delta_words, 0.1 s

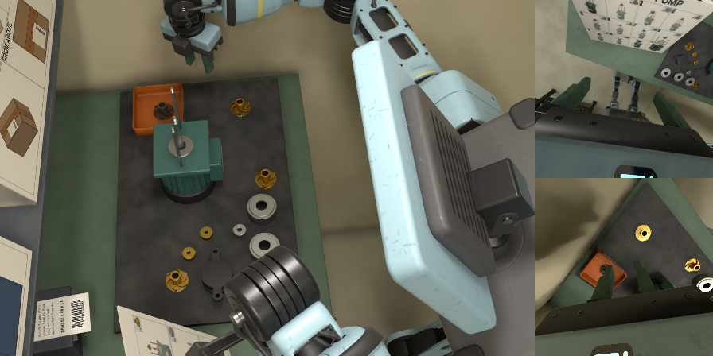R -182 1165 1041, 4 99 10, 87 1 -50, 35. L -20 877 302, 0 100 0, -22 0 98, 110. Base. Camera 1337, -3 84 54, 100 4 0

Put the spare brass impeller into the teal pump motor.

R right 50 down 32 away 3 cw 12 L left 1 tipaway 0 B500500500
